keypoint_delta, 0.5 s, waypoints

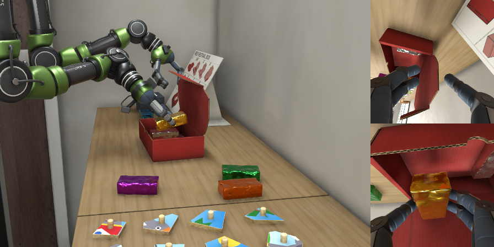R -49 286 1114, 65 74 17, -26 1 96, 41, tips 0 -30 145, 12 29 146, -12 29 147. L -49 213 1372, 32 80 -50, 87 -3 50, 41, tips 0 29 146, 12 -28 146, -12 -29 147. Base. Camera 394, 0 26 97, 100 0 0

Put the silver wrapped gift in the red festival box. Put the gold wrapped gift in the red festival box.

R521558538457529505465529476t500507499i500494499m500493499 L514487525500483476514480483t500497500i500503500m500503500 B500500500
